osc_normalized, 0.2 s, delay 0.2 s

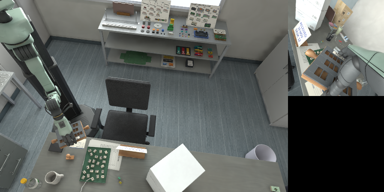R 530 -14 287, 0 0 -100, 99 -13 0, 115, tips 20 -20 143, 27 132 145, 5 131 148, -16 131 143. Base. Camera 1165 103 1500, -43 35 -84, 57 82 5

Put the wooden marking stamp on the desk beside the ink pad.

[-0.044, -0.248, -0.106, 0.001, -0.016, -0.146, -1.00, 0.000, 0.000, 0.000, 0.000, 0.000, 0.000, 0.000, 0.000, 0.000, 0.000, 0.000, 0.000, 0.000, 0.000, 0.000]
